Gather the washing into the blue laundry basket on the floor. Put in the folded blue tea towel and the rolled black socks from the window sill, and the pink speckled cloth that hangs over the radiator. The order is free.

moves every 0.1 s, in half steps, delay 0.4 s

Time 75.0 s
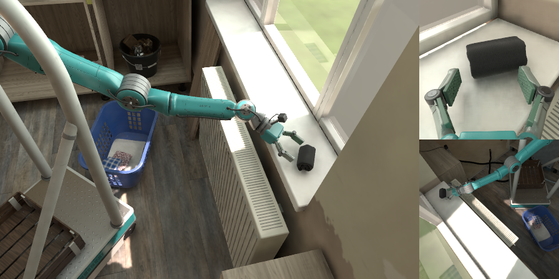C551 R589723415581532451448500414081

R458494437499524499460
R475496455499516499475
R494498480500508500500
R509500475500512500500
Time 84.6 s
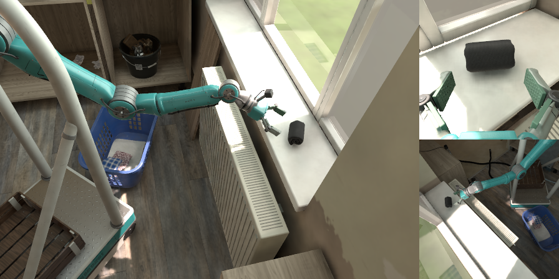C551 R578718442587538470467500405096

R543516481501490499500
R551518481501492499500
R548518481500496500500
R540514486500496500500
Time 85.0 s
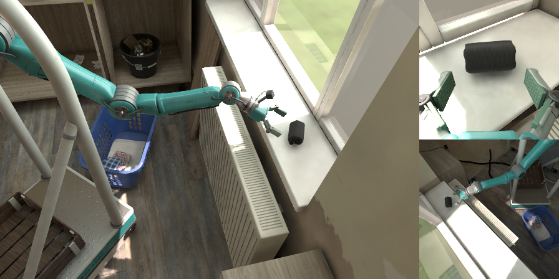C551 R580719441588538471469500405096

R528510492
R518506493
hold
hold
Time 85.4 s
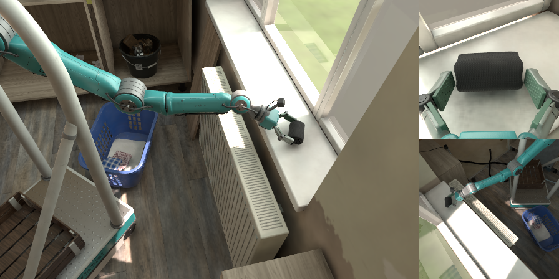C551 R592724437590537476474500403096

hold
R499498499500500500460
R499498499500500500460
R499498499500500500460
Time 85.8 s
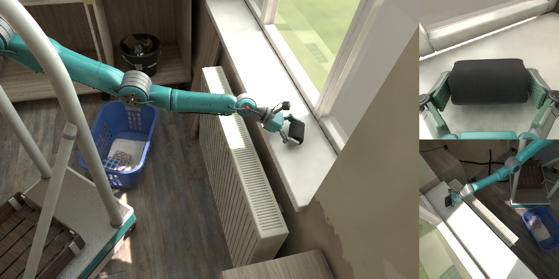C551 R594725436590537477475500403096

R499498499500500500460
R499496499500500500490
R496498499500500500490
R496498499500500500490
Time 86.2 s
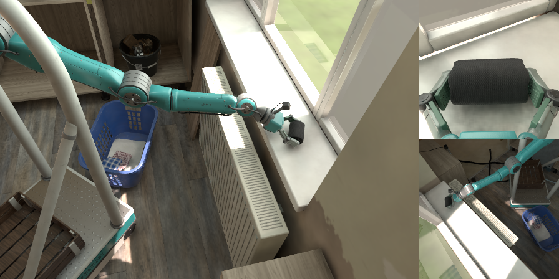C551 R595725436590538477475500403088

R494492500500500500490
R492482500500500500490
R484468501501500499490
R476460504500500500490
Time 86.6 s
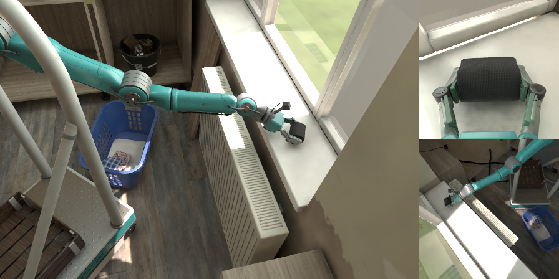C551 R595725436590538476475500403069

R466456508500500500490
R462456510500500500490
R465462507500500500490
R472470505501500499490
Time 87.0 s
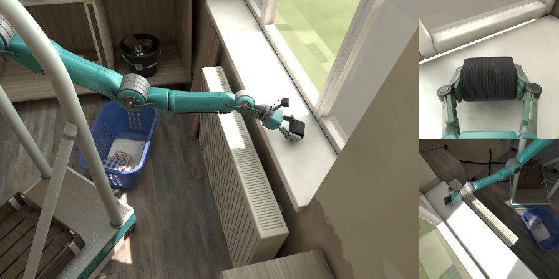C551 R592720437590538477475500403062

R483486503500500500490
R494494500499500499490
R500498497499500499490
R499498499500500500490
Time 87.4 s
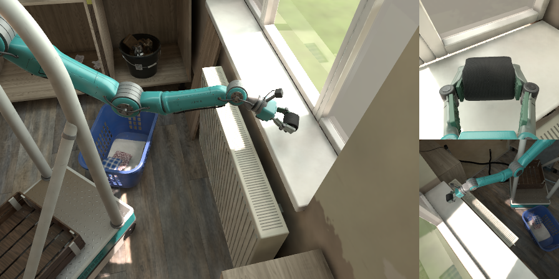C551 R585712439589538477475500403057

R499498499500502500490
R499498499500500500490
R499498499500500500490
hold
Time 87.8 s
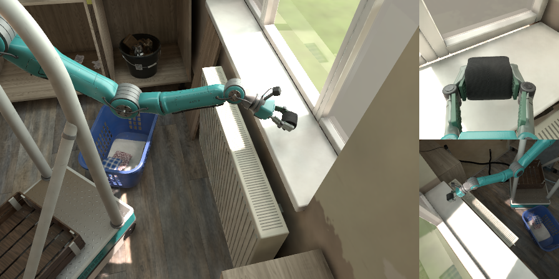C551 R584711439590538477475500403052

hold
hold
hold
hold
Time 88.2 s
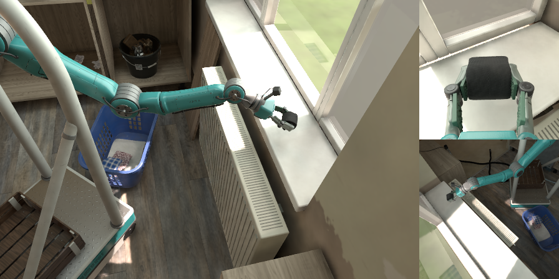C551 R583711439589538476474500403049

hold
R482496507501498493500
R463496517503496489500
R442498526502496484500
R425500532502496482500
R404508536502494482500
R387512539503492483500
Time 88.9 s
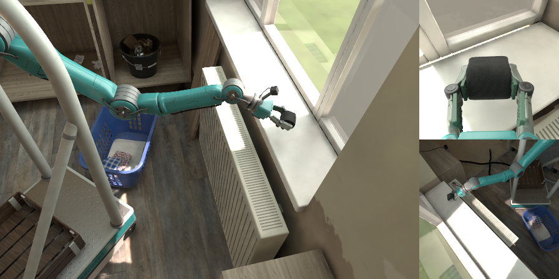C551 R581711441591535477475501403049

R379518540503492483500
R380520537503492486500
R380524534503492489500
R380526534503492492500
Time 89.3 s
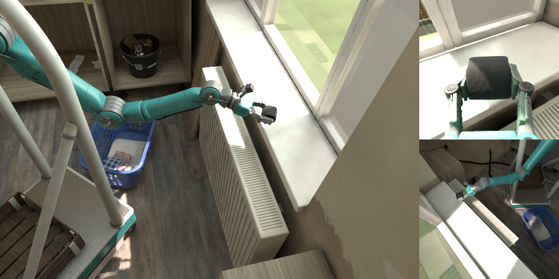C551 R559713449596523482481506402049

R385532543503492494500
R394540554503488497500
R406550570504484501500
R420556581503482506500
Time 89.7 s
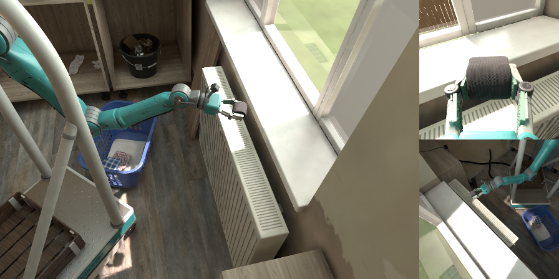C551 R536717457598516488486509401049

R431562590501482507500
R438568594501480507500
R441570594501478510500
R443570593500478511500
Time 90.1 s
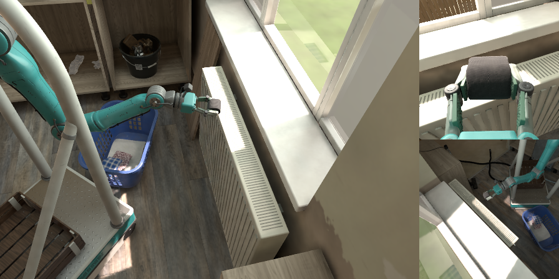C551 R512728473599516499497511401049

R443574593500478511500
R443576593500478511500
R440576590498478513500
R437576587498478513500
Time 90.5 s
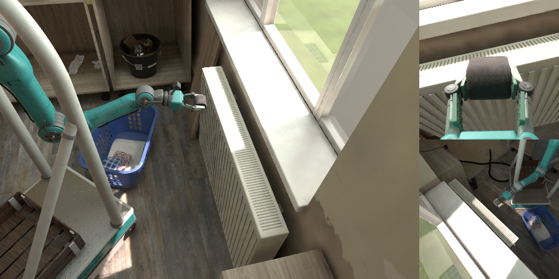C551 R501741491597521512509512401049

R437578584498478513500
R434580582497478514500
R429578579497478514500
R426580576497478514500
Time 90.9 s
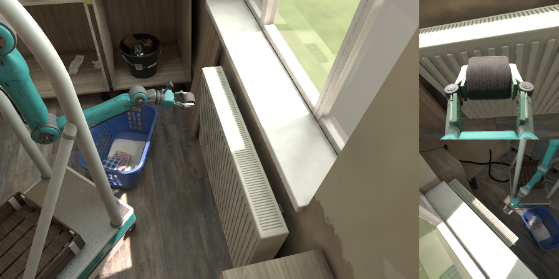C551 R488757511592530526523512404049

R422582572497478514500
R420580567496478513500
R416582563496478513500
R413582557494478514500
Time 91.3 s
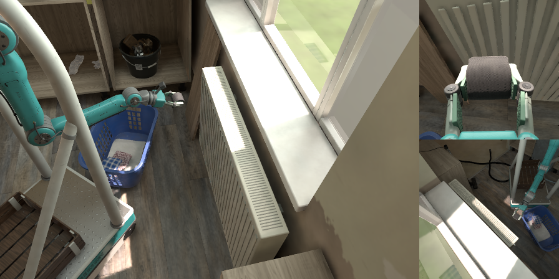C551 R473775529584539539536513408049

R411582552494480514500
R408582549493480513500
R404582542493478513500
R401582536493478513500
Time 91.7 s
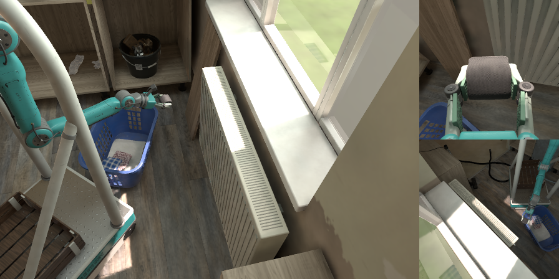C551 R455792543573547549549514414049

R398582528491478514500
R397580520491478514500
R395580513490478513500
R394580506490478513500
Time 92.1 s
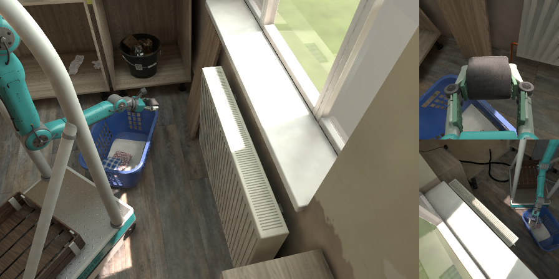C551 R435810553561556556560514421049

R394580498490478513500
R393578491489478511500
R393578482489478511500
R394578475489478511500
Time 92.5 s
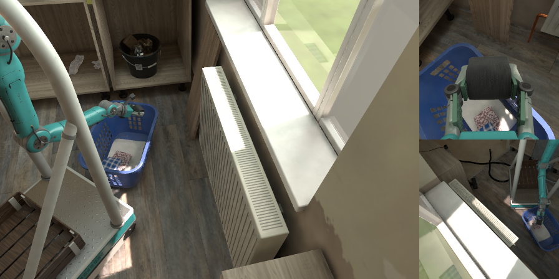C551 R413828558546565560570514430049

R396576465489480511500
R400576458489480511500
R414584458489484511500
R431592464487488513500
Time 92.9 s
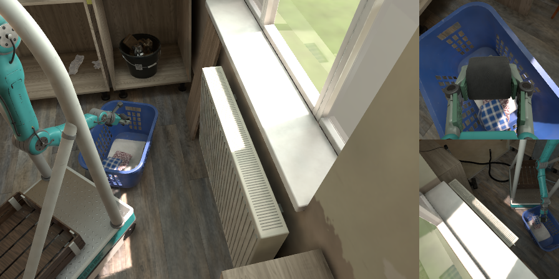C551 R390845555532573560579515441049

R461602480482494513500
R487608496476500513500
R499600501472502511500
R499584496470502510500
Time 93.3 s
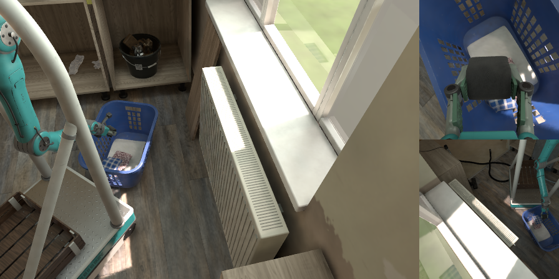C551 R370863547519580557585516449049

R497560491474502508500
R497538491480502506540
R499520493487502504540
R500506497494500503540
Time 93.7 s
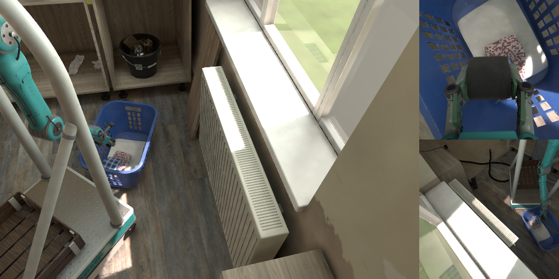C551 R367886546511590542584514447049

R500498497499500501540
R501496499500500500540
R500498500500500500533
R500498500
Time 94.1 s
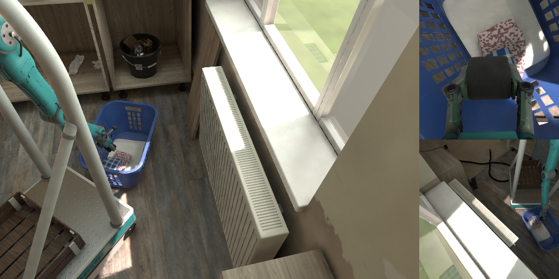C551 R367893545508595531582511444049

hold
hold
hold
hold
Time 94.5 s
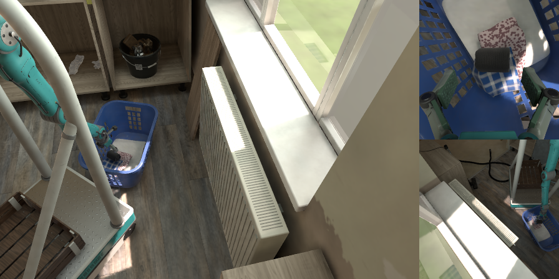C551 R367893545508595530582511445090

hold
hold
hold
hold
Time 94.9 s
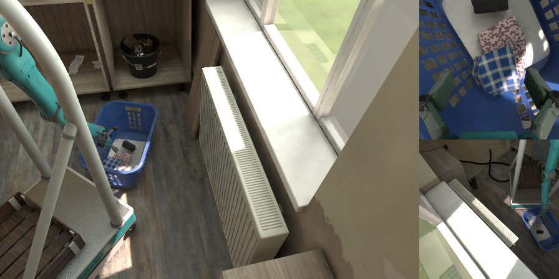C551 R367893544508595530582511445096

hold
hold
R501496499
hold
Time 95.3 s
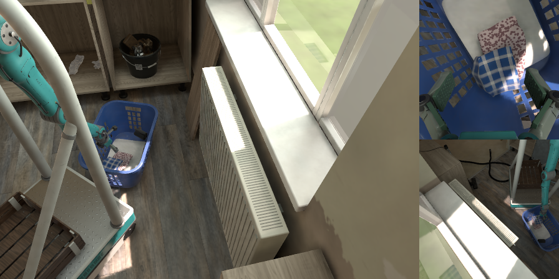C551 R367893544508595530582511445096

hold
hold
R503482509
R504462516
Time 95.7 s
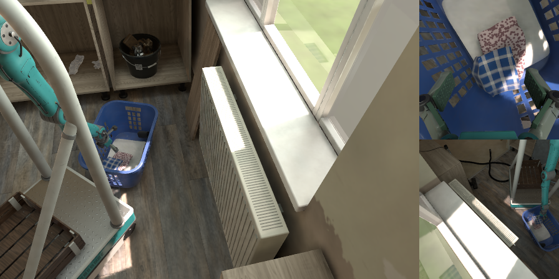C551 R367893544508595530582511445096

R504442518
R504424518
R503404511
R500390503
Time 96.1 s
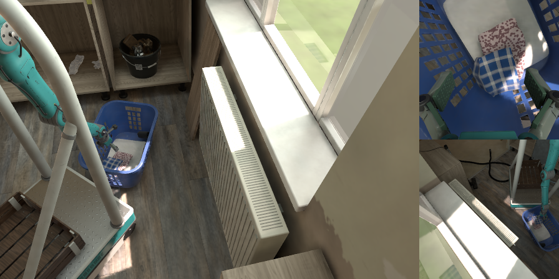C551 R368889546508595530582511445096

R499384496
R497382489
R496396484
R496414484
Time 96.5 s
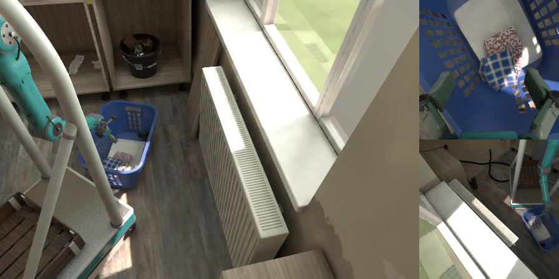C551 R368873549508595530582511444096

R497436486
R497454489
R499474493
hold
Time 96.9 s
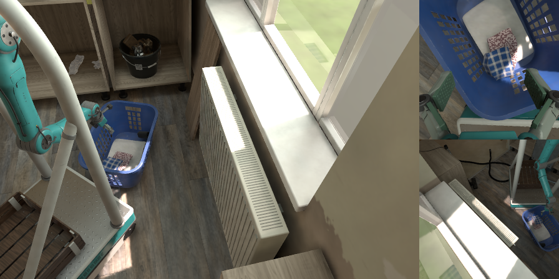C551 R367849546508595530582511444096

hold
hold
hold
R500498500
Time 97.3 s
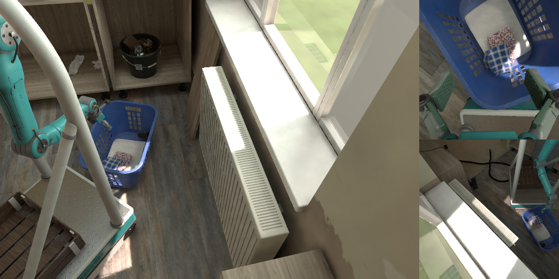C551 R367841544508595530582511445096

hold
hold
hold
hold
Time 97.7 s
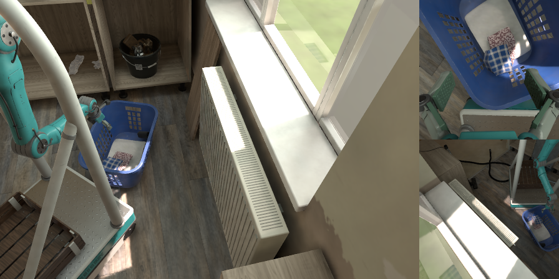C551 R367841544508595530582511445096

hold
hold
hold
hold
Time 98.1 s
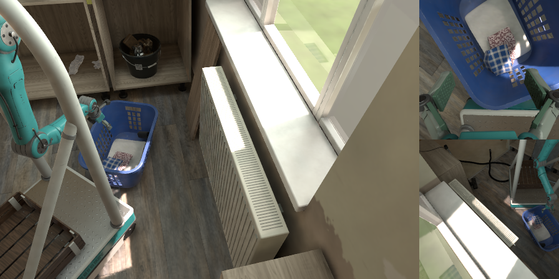C551 R367841544508595530582511445096

done
